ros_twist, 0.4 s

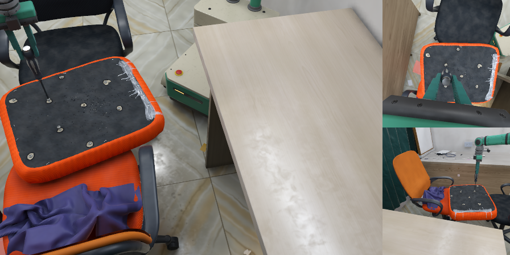R 797 -163 870, 0 0 -100, -80 60 0, 35. Camera 1284 775 1684, -51 -33 -79, -55 83 1

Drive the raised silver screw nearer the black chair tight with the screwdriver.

twist: {linear: {x: 0.000, y: 0.000, z: 0.010}, angular: {x: 0.00, y: 0.00, z: 0.60}}
gripper: {position: 0.026}
